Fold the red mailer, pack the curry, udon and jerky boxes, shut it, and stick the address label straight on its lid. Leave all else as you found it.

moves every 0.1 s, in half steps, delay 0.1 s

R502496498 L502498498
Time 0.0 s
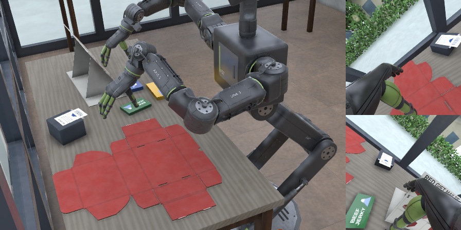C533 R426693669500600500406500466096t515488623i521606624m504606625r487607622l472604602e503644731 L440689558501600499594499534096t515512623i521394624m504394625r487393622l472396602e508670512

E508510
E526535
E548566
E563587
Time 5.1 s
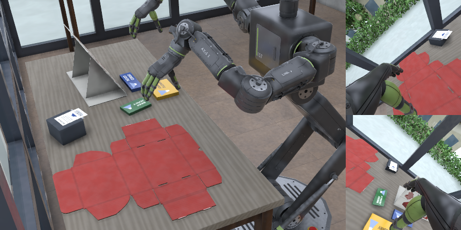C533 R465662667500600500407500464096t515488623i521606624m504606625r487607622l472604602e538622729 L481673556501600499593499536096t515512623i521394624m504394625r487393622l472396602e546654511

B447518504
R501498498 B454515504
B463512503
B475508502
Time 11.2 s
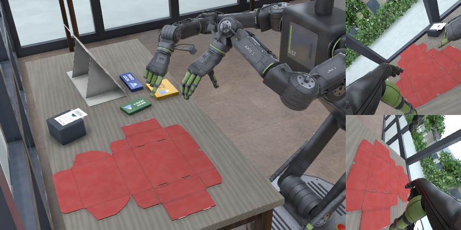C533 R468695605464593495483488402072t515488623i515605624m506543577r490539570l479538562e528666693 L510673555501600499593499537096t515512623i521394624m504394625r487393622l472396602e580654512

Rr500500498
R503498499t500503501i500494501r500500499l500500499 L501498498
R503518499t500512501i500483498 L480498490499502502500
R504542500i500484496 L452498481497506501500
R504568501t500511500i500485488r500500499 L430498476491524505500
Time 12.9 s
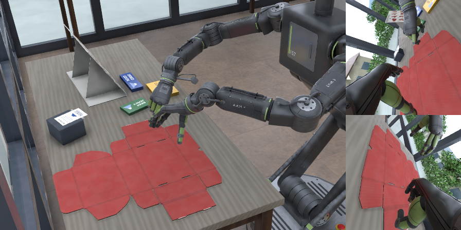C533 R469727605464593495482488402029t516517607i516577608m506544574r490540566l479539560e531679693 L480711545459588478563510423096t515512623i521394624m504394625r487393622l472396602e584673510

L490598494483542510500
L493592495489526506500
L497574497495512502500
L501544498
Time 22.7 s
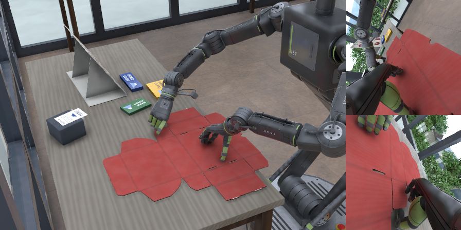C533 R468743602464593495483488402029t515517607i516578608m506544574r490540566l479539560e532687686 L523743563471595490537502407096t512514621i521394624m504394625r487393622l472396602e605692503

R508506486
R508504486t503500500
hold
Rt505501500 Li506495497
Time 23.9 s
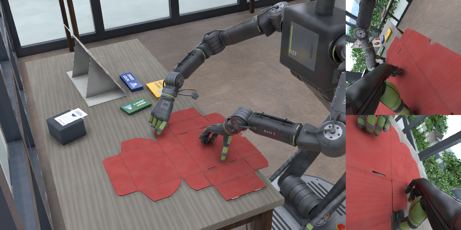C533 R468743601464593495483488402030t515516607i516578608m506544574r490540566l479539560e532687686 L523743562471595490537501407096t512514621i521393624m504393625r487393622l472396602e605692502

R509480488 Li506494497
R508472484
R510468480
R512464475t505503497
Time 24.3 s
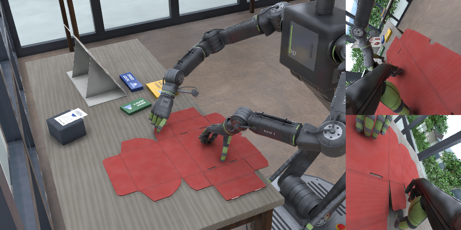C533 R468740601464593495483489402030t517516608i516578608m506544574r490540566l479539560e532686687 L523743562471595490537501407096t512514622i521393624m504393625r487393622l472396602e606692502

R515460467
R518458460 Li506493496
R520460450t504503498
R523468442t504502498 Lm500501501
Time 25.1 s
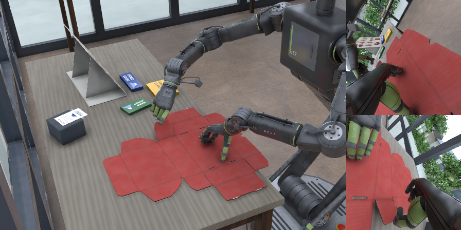C533 R472723593465593492487487402026t520520605i516578608m506544574r490540566l479539560e529680685 L524743562471595490537501407096t512514622i523390623m503393625r487393622l472396602e605692502

R509502538476456495500t496497501 Li502497498
R509504536474452496500 Li502497498m502502500
R509504532472450495500 Li502497498
R510504530473450493500t499499500 Li502498498
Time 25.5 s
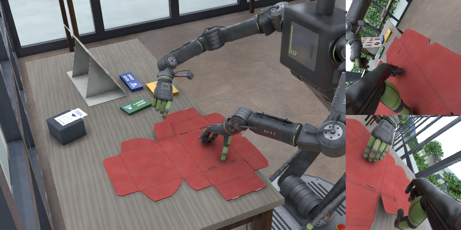C533 R474724600474591468516471405029t517517607i516578608m506544574r490540566l479539560e532684690 L524743562471595490537501407096t512514622i522391623m503394625r487393622l472396602e605692502

R509504521478460496500 Lm502501501
R505502509488478497500 Li502498499
Li501498499
R499498497
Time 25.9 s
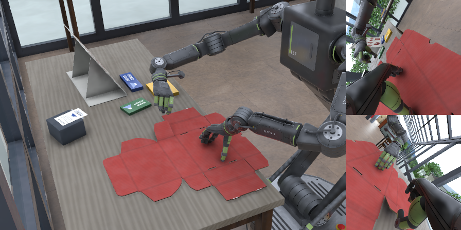C533 R476724603486586451536459416029t516516607i516578608m506544574r490540566l479539560e533689685 L524743563471595490537501407096t512514621i522391623m504394625r487393622l472396602e605692502

Li501498499
hold
Li501499499
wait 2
Li500499499
Rt501497505i500504507m500500506r500499502
Rt502490513i501514515m499508527r500497515l501497507 Lm503500500
Rt499480516i502523515m498535546r498516543l500503530
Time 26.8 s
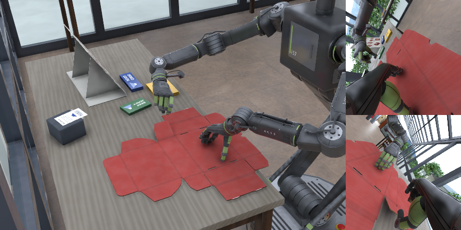C533 R476724603486586452536459416031t516516608i516579610m506543576r490540567l479539560e533688685 L524743563471595490537501407096t512514621i521392623m503394625r487393622l472396602e605692502

Rt497477510i504521507m498558540r496549552l496531546
Rt500484503i502510501m499552520r497562535l492562534
Rt500492500i503503500m500528504r499548510l491560509
Rt500496499i502501500m500510499l497534493
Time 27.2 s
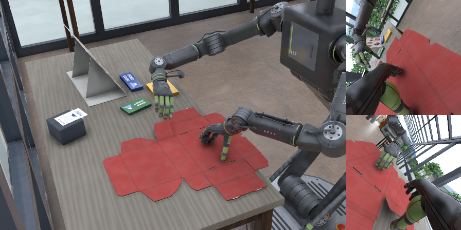C533 R476724603486586452536459416094t516491624i519605624m504596626r487583623l475570609e533688685 L524743563471595490536501407096t512514621i521392623m504394625r487393622l472396602e605692502

Rm500503500r501509498
Rt499500500m500502500l501505497
Rt499503501i500498501m500499500r500501499l500501499 Li501499499
R497508497500496500500t500510502i500495501m500495500r500495500l500495503 Lm502500501
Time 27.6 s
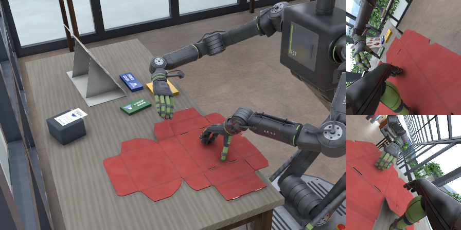C533 R476724603486586452536459416096t515488623i521605625m504606625r488606622l473601604e533688685 L524743563471595490536501407096t512514621i521392623m504394625r487393622l472396602e605692502

R493522495501490503500t500504501
R493532491499490502500t500505500i500495500m500495500r500495500l499496502 Li500499499
R495538491496494499500t500504500i500496500m500495500r500495500 Li500499499
R501532487494498498500i500496500m500495500r500495500l500498501
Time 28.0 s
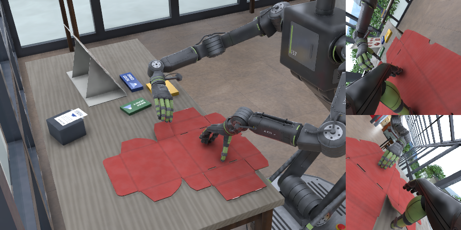C533 R475728602488586451541459418090t515495625i521598626m504601625r488601622l472596607e532689680 L524743563471595490536502407096t512514621i521392623m504394625r487393622l472396602e606692502

R506522479t500504500i500496500m500495500r500495500l500496502 L509534499i501499499
R510508470t500504500i501496500m500495500r500495500l500496502 Li501499499
R512494464t500504500i501496500m500495500r500495500l500496501
R513486468502500501500t500504500i500496500m500495500r500495500l501495501
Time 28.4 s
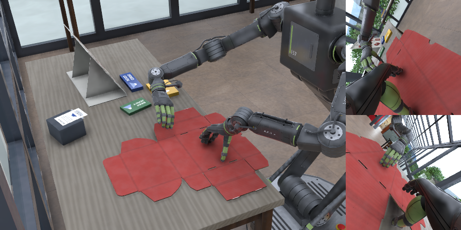C533 R476733598489585448541457420078t515501625i521593626m504594625r488594622l472592608e532692675 L524743563471595490536502407096t512514621i521392623m504394625r487393622l472396602e606692502

R509482478506500502500t500504500i500496500m500495500r500495500l500497500e497488507
R506482485509502504500t500498500i500496500m500495500r500495500
R503482486513504505500i500496500m500495500r500495500l499502499
R504486484517506505500i500496500m500495500r500495500l499503498
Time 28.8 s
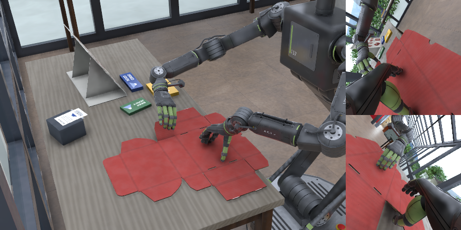C533 R478730593487587453541462417070t515502625i521587626m504587625r488587622l473583611e531689677 L524743563471595490536502407096t512514621i521392623m504394625r487393622l472396602e605692503

R503486482517506505500i500496500m500495500r500495500l499503498
R505490483519506507500i500496500m500495500r500495500l499504498
R505492483520506508500i500496500m500495500r500495500l499508498
R505494483521508506500i500495500m500495500r500495500 Li500499499
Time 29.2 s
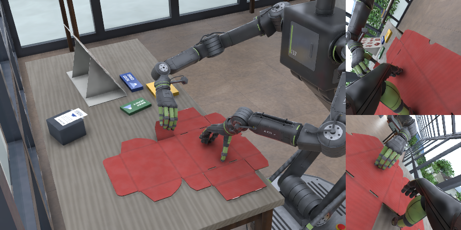C533 R479727590482592465539474412067t515500625i521583626m504581625r488581622l473582611e530686677 L524743563471595490536502407096t512514621i521392623m504394625r487393622l472396602e605692503

R503494482519506506500i500495500m500495500r500495500
R504496484517506507500i500495500m500495500r500495500 Lm502499500
R503498488515504506500i500494500m500495500r500495500
R500500494511502504500t500500499i500494500m500495500r500495500
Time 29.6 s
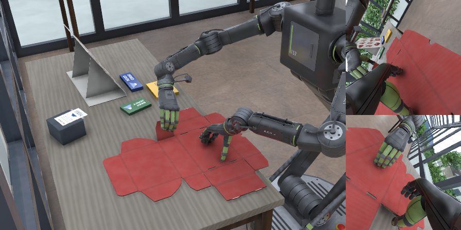C533 R479727587476595479535489407061t515500625i521577626m504575625r488575622l472590609e527682675 L524743563471595490536502407096t512514621i521392623m504394625r487393622l472396602e605692503

R501500498507500503500t500500499i500494500m500495500r500495500
R499498502504498501500t499500500i500494500m500495500r500495500
R499500504t500500501i500494500m500495500r500495500
R499500504502498501500i500494500m500495500r500495500 Li501499499
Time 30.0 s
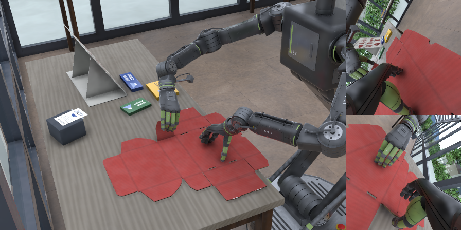C533 R479727587473595485535495406054t515499624i521569626m504569625r488568622l472590609e527680674 L524743563471595490536502407096t512514621i521392623m504394625r487393622l472396602e605692503

R499500504504498501500t500501500i500494500m500495500r500495500
R499500504504496500500t500500499i500494500m500495500r500495500
Rt500499500i500494500m500495500r500495500
R499500502502498501500t500499500i500493500m500495500r500495500
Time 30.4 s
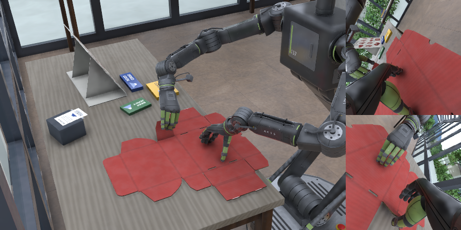C533 R479727588473595487536498407047t515499624i521561626m504562625r488562622l472590609e526680674 L524743563471595490536502407096t512514621i521392623m504394625r487393622l472396602e605692503

R499500504502498501500i500493500m500495500r500495500
R499500504504498501500i500493499m500495500r500495500
R499500504504498501500m500495500r500495500
R499500502502498501500m500495500r500495500
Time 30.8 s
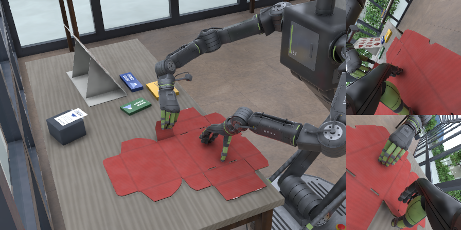C533 R479727589473595488538499407041t515498624i521553626m504556626r488556622l472590609e526679674 L524743563471595490536502407096t512514621i521392623m504394625r487393622l472396602e605692503

Rt500512501i499496498m500499498r500494500 Lm503498500
Rt501526500i499490496m500497497l500499500
Rt502538497i499484493m500494496
Rt502532495i499487493m500494497l500498501
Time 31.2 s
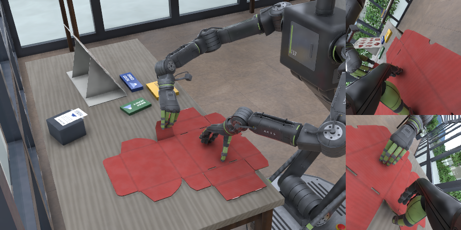C533 R479727589472595489538500408025t515509625i520546623m504552624r488549622l472590609e526679674 L524743563471595490536502407096t512514621i521392623m504394625r487393622l472396602e605692503

Rt502528491i499489495m501490498r500499500l500497501
Rt502524491i499489494m501490499
Ri498487493l501500500 Lm502498501
Rt502525490i498485491l500501500
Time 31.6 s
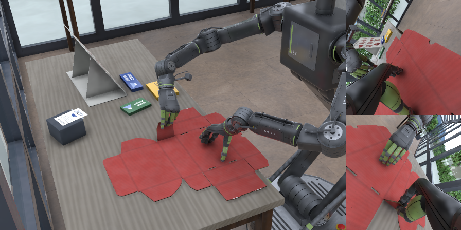C533 R479727589472595489538500408000t516528623i520540622m505541622r488548622l472587610e526679674 L524743563471595490536502407096t512514621i521392623m504394625r487393622l472396602e605692503

Rt502527489i498486492m501497498
Rl500501500
R504500501500498500500 Lm502498500
R509498504499498502500e499494513
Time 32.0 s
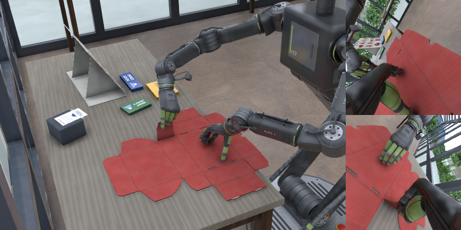C533 R479727589472595489539500408000t516528623i520539621m504540622r488547622l472588610e526679674 L524743563470595490536502407096t512514621i521392623m504394626r487393622l472396602e606692502

R517496507499498504500
R525494508500496504500
R531496508500494506500
R537498510500492506500 Lm501498500
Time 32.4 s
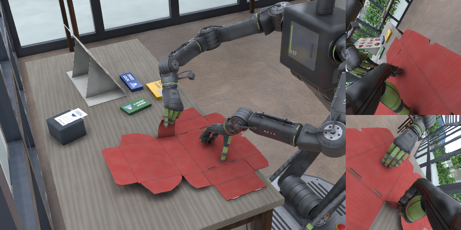C533 R482726590469594487541501409000t516528623i520540622m504540622r488547622l472588610e527678678 L524743563471595490536502407096t512514621i522392623m505393625r487393622l472396602e606692502

R543500511500492506500
R546506508500492506500i498485491m501497498 Li499498499m500499500
R545512505500494506500
R546518503500496506500 Li499499499m499500500
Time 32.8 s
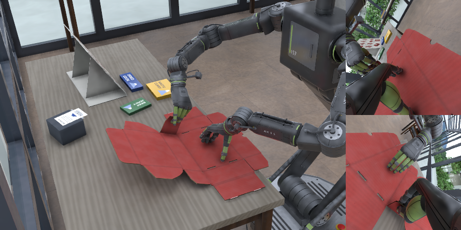C533 R490726592463592485546503411000t515528623i520540622m504540621r488547622l472588610e528679684 L524743563471595491535502407096t511514621i522392623m505393625r487393622l472396602e605692503

R543526500498498506500 Li499499499
R540532497499500504500t505527490i498483489
R534534496499500504500
R528536494499498504500 Lm500501500
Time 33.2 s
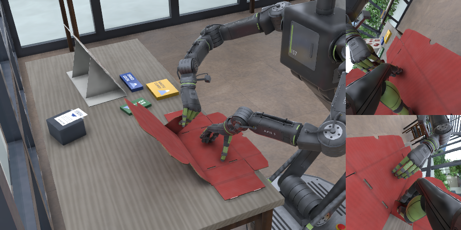C533 R497729592458589483546505411000t514529623i520542623m504540621r488547622l472588610e531681689 L524743563471595491535502406096t510514621i521392623m504392625r487393622l472396602e605692503

R520532493499498502500t504525491i497480488
R514530493500500500500 Lm500501501
R507526494 Li500500499m500502501
R502526494i497478486e500504496
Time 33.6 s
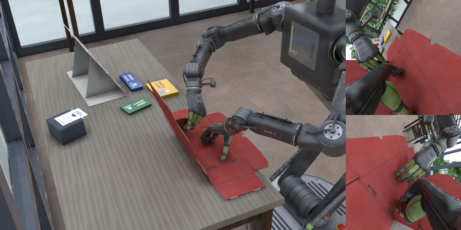C533 R500733591454587482545505411000t516529623i521543623m505539621r488547622l472588610e532683690 L524743563471595490535501406096t510514621i521392623m504392625r487393622l472396602e605692503

R500524496
R497518497 L504534495
hold
Lm501503501
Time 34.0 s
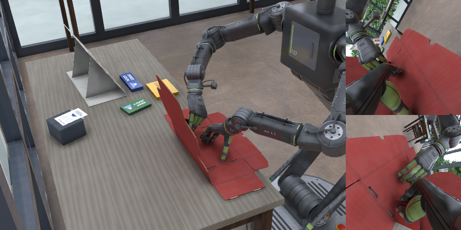C533 R501734590455587482545505411000t517529623i520543623m505539621r488547622l472588610e532683690 L524743563470595491535502406096t510514621i521392623m504393625r487393622l472396602e605692503

hold
Rt502524492i497477485 Lt512495501i501500499
R496514499499498497500
hold
Lm500504502
Lt511494502
Rt501524492i497476484
hold
Lt512494502m501504501
hold
Li501499499
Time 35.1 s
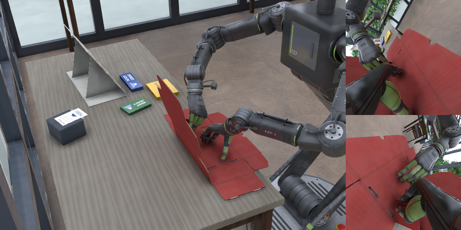C533 R501735590454587481546505411000t517529623i520543623m505539621r488547622l472588610e532683690 L524743563470595491535502406096t510514621i521392623m504393626r487393622l472396602e606692503

Lt512493502i501499499
Rt500523492i497475483
Lm500505500
hold
hold
hold
Lm501504501
Ri497474482 Lt513494502
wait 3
Lm501503501
Rt499523493m500499500 Li500499499
hold
R494516498
R494522498 Lm501503502
R494526500
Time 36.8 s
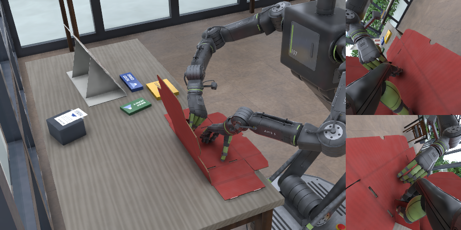C533 R501735590455587481546505411000t517528623i520543623m505539621r488547622l472588610e532684690 L524743563470595491535502406096t510514621i521392623m504394625r487393622l472396602e605692503

R494526500
R492524499 L504536495
R492524499 Lt513495502m501502501
R492524499
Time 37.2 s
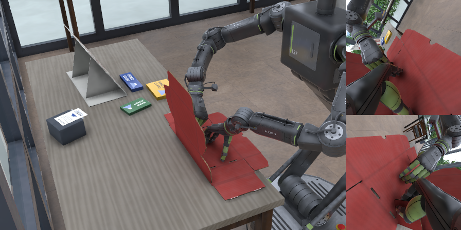C533 R501737590455587481545505411000t517528623i520543623m505538621r488547622l472588610e532685690 L524743563470595491535502406096t510514621i521392623m504394626r487393622l472396602e605692503

R490524498
R490522498t498522493i497476484m500499499 Li501498499m501502500
Rt501528489i498486492 Lm501501500
L507538494t514494502
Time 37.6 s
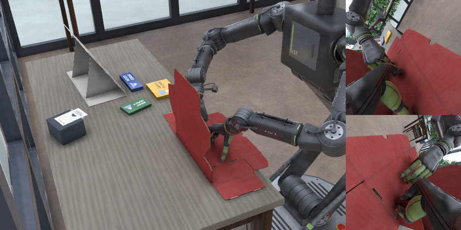C533 R502738590455587481545504411000t518528623i520542623m505538621r488547622l472588610e533685689 L524743563470595491535502406096t510514621i521393623m504395626r487393622l472396602e605692503

hold
hold
R493524497 Li501497498
R493528497 Lt513494501i501497498m502500500
hold
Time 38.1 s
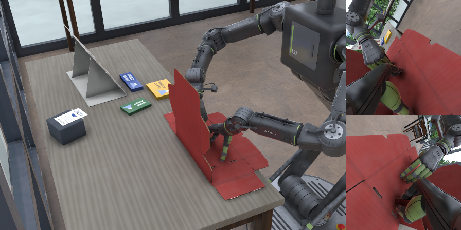C533 R501738590455587481545504411000t519530622i521544623m505539621r488547622l472588610e533685689 L524743563470595491535502406096t510514621i521392623m504394625r487393622l472396602e605692503

R493530497 Lt512495501
Lt509494502i501498499
hold
R494532498 Li501499499
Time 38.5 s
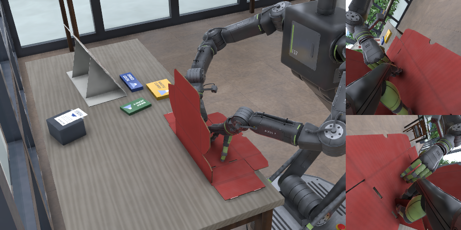C533 R501738590454587481545504411000t519530622i521544623m505539621r488547622l472588610e533685689 L524743563470595490536502407096t510514621i521391623m504393625r487393622l472396602e605692503

Lt511493502m502501501
L495500496501500498500t508483505i500507501m501509501r500507500l500505503
L500494496504500495500t506479504i500514502m500513501r500512500l500509505
L508488497507494498500t503482502m500512500r500512500l501509504
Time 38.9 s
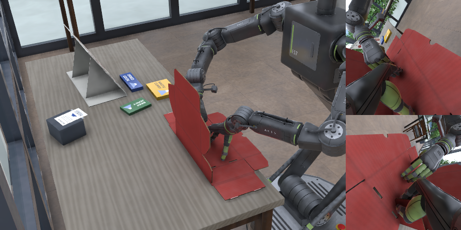C533 R501739590454587481545504411000t519531622i521544623m505539621r488547622l472588610e533686689 L524742563471595490536501407093t514506624i521396624m505399626r488398622l472399604e605692503

L529480492514474508500i500514501m500511500r500512500l501510504
L540470490522454520500t501499500i500503501m500502500r500507500l500506502
R498528499 L547468491527444524500t501488500i500510501m500505500r500507500l500506502
L550470494529442524500t500497500i500503500m500505500l500504501
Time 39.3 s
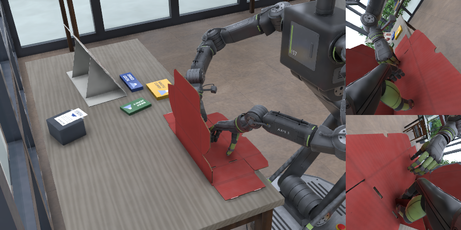C533 R501739590455587481545504411000t519531622i521544623m505539621r488547622l472588610e533685690 L530737562465593493556515419069t515494625i521409626m504409626r488411622l472410609e615694499

R498530499 L552476495527442524500i500501499
L551482497525442523500i500502499
L553490497525442523500t500489499i500505500m500502499
L553498497525442523500t500501499i500501500m500501499
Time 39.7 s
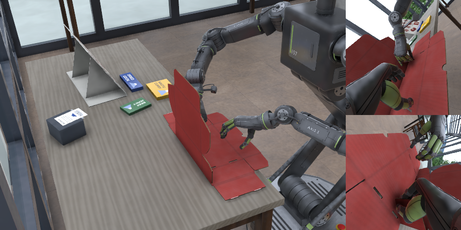C533 R501739590454587481545504411000t519531622i521544623m505539621r488547622l472588610e533686689 L541732562451587494579540453059t515489625i521415625m504415626r488415622l472413609e638707503

R498532499 L555506498525440523500i500500501
L554512500526438521500t500507500i500499500
L554518500526438521500
L555522502524444520500
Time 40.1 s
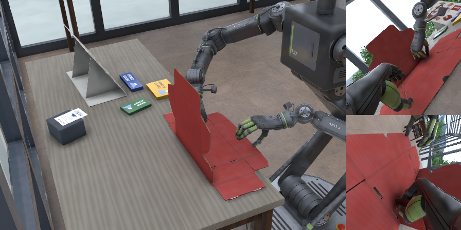C533 R501739590454587481545504411000t519531622i521544623m505539621r488547622l472588610e533686689 L553732562441580487581559499059t515490624i521416626m504416625r488415622l472413609e664722529

L556528505516456515500
L550530505509472510500e569468607
L527538502503486508500e536476540
L501542496500496506500e509492510
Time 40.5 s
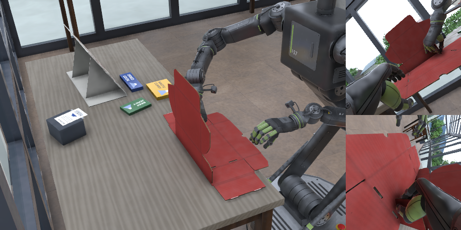C533 R501739590454587481545504411000t519531622i521544623m505539621r488547622l472588610e533686689 L565737563437575479570566527060t515491624i521416626m504416625r488415622l472413609e685720563

L482540491e490506504
L467532487e475518499
L454522482e460526482
L452508481e456526474
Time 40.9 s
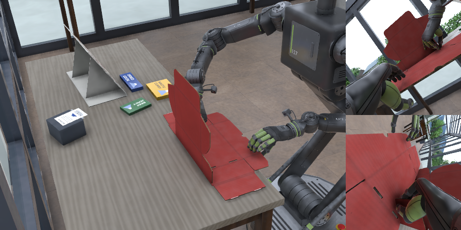C533 R501739590454587481545504411000t519531622i521544623m505539621r488547622l472588610e533686689 L560744562435573478568568527060t515491624i521416625m504416625r488415622l472413609e683721564

L469490486501500498500e472516478
L486472492502500494500e488506482
L491456494504498491500e485504479
L488450493505498487500e472510474
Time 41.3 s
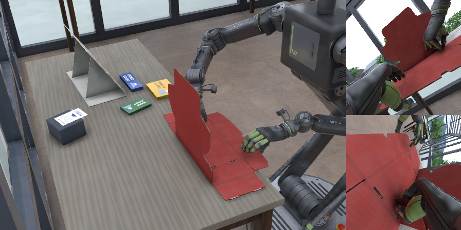C533 R501739590454587481545504411000t519531622i521544623m505539621r488547622l472588610e533686689 L555741559437575478570566528060t515491624i521416626m504416625r488415622l472413609e676725559

L477448489507500483500
L465448486510500480500t500497500
L453454483513500473500t501495500
L441464481515502467500t502493501e363524461
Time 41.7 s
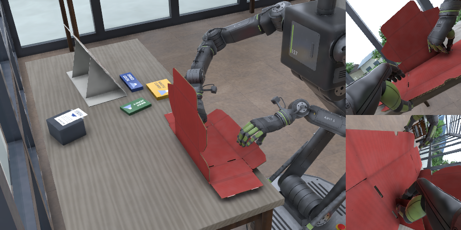C533 R500739590454587481545504411000t519531622i521544624m505538621r488547622l472588610e533686689 L551731557448584482577555532065t513496624i521416625m504416625r488415622l472413609e666729553

L431474479515502463500t503492501e345510451
R499532504 L426486475515500463500t504491501e348492450
L428498476513500467500t505490500e374482465
L433510478513500473500t505489500e400476469
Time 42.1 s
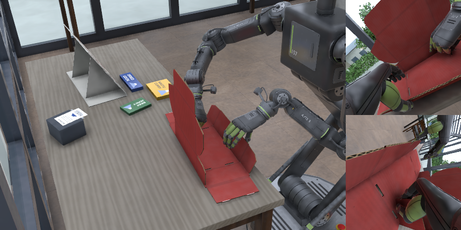C533 R500739589454587481545504411000t519531621i521545624m505539621r488547622l472588610e533686689 L538727552472596492589529535064t512495624i521416625m504416625r488415622l472413609e636731543

R504534506 L442522479511498478500t506489500e426474469
L448528479507496481500t505489500e446480479
L458532481505498487500t504489500
L469530486503498493500
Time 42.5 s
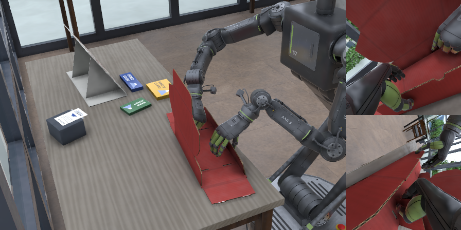C533 R500739589454587480545504411000t519531621i521545624m505539621r488547622l472588610e533686689 L528731549488599498592512536060t516491624i521416625m504416625r488415622l472413609e619726537

L482524491
Lt501495500
Lt500497501
R503536508 Lt499498501
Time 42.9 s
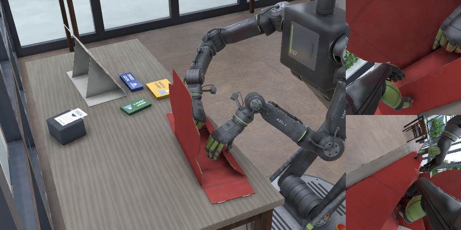C533 R500739589454587480545504411000t519531621i521545624m505539621r488547622l472588610e533686689 L525734548490600499593510536055t518486624i521416625m504416625r488415622l472413609e616725537

Lt499499500
Lt499501500
Lt499502500
Lt498502500
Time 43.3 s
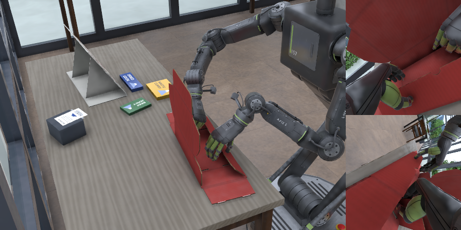C533 R500739589454587480545504411000t519531621i521545624m505539621r488547622l472588610e533686689 L525734548490599499593510536055t517486625i521416625m504416625r488415622l472413609e616725537

Lt498503500
hold
Lt498502500
hold
